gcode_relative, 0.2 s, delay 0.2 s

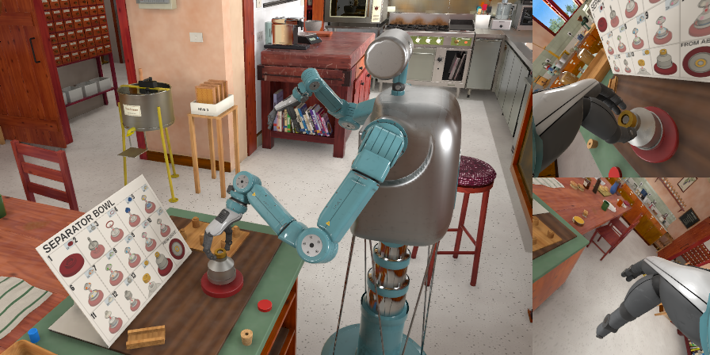R 486 -219 1130, 0 0 -100, 100 0 0, 96, tips 15 -12 123, 21 106 124, 4 106 125. L 468 376 937, 0 0 -100, -43 -90 0, 41, tips 15 -19 124, 21 -74 126, 4 -74 125. Base. Camera -87 1302 1697, 36 -83 -44, -92 -39 -1

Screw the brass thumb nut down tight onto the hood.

T2 G91 G1 X0.0 Y0.0 Z0.0 A0.3 B0.3 C-0.4 S28.2
T2 M100 (thumb) 0.1 -1.5 0.0
T2 M100 (index) 0.0 1.9 0.0
T2 M100 (middle) 0.0 1.7 0.0
